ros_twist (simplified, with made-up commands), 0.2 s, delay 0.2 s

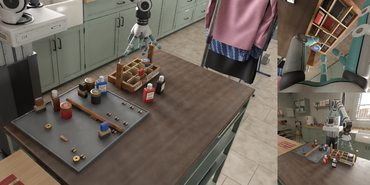R 510 396 1045, 0 1 -100, -93 36 0, 55, tips 0 -36 147, 113 -37 129, 21 29 146, -21 29 146, -109 -35 133. Base. Camera 1215 -725 1683, -43 70 -57, 82 57 9

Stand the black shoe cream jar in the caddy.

twist: {linear: {x: -0.002, y: -0.267, z: 0.062}, angular: {x: -0.01, y: 0.02, z: -0.61}}
gripper: {position: 0.055}
thumb: {thumb_x: 0.000, thumb_y: 0.000, thumb_z: 0.000}
index: {index_x: 0.000, index_y: 0.000, index_z: 0.000}
middle: {middle_x: 0.000, middle_y: 0.000, middle_z: 0.000}
ring: {ring_x: 0.000, ring_y: 0.000, ring_z: 0.000}
little: {little_x: -0.006, little_y: 0.000, little_z: -0.007}
cmd_vel: {linear: {x: 0.000, y: 0.000}, angular: {z: 0.00}}
